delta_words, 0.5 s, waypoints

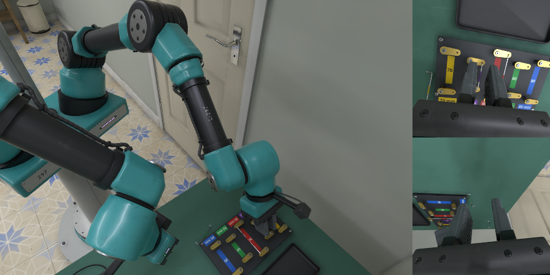R -89 550 218, 19 94 27, -83 0 56, 32. L 157 597 278, 22 91 -34, -78 -4 -62, 16. Camera 657, 1 71 70, 100 -1 0

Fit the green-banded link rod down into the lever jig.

R right 99 down 35 away 75 tipaway 0 L left 12 up 31 away 84 tipnear 6 tipleft 32 open 3
